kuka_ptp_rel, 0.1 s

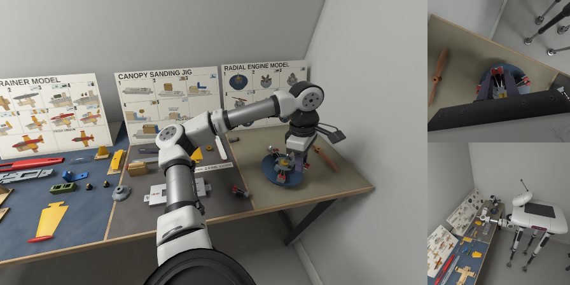R joints -9 88 70 109 72 96 41, 517 -356 94, -26 -18 -95, -59 81 1, 24. Torso joints 503. Base. Head -11 43. Camera 251 -16 498, 72 -15 -68, -20 -98 0

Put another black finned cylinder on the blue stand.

PTP_REL {A1 -0.12, A2 -0.15, A3 0.13, A4 0.13, A5 0.14, A6 -0.08, A7 0.05}
GRIP(0.0)
